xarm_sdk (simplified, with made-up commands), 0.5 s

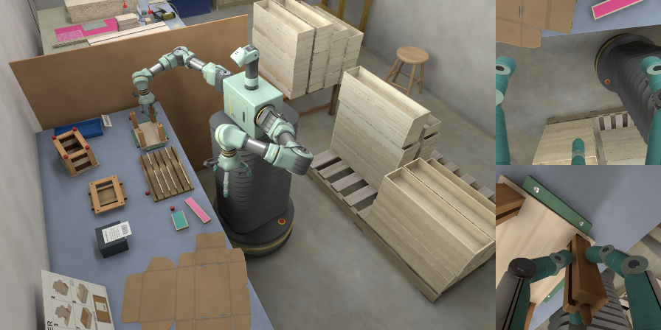R 364 -542 76, -6 4 -100, -100 3 6, 24, tips 0 -16 147, 19 7 147, -21 10 148. L 382 354 319, 0 0 -100, 24 -97 0, 142, tips 0 82 147, 71 -41 147, -71 -41 147. Base. Camera 911 1228 1444, -40 -57 -72, -82 58 0
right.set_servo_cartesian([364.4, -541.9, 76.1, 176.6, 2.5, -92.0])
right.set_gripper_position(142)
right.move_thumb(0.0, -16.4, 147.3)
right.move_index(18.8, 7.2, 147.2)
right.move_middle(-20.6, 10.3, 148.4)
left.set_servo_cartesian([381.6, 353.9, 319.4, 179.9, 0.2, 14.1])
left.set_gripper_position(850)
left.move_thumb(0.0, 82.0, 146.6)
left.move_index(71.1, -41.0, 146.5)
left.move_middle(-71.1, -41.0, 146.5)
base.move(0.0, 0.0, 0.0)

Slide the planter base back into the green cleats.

right.set_servo_cartesian([366.7, -540.3, 76.5, 176.8, 2.2, -91.9])
right.set_gripper_position(62)
right.move_thumb(0.0, -13.8, 145.2)
right.move_index(15.7, 18.0, 144.2)
right.move_middle(-8.8, 4.6, 143.8)
left.set_servo_cartesian([381.9, 353.6, 319.4, 179.9, 0.2, 14.1])
base.move(0.1, 0.0, 0.0)
